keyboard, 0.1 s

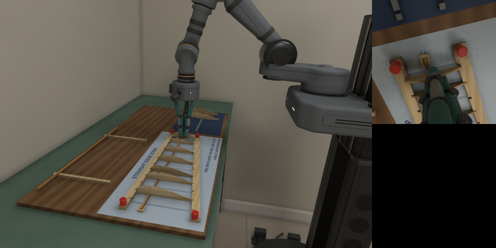R 7 380 959, 0 100 0, 95 0 31, 8. Base. Camera 1224, 1 34 94, 100 -4 0

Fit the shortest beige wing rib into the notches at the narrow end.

> a1 f1 x1
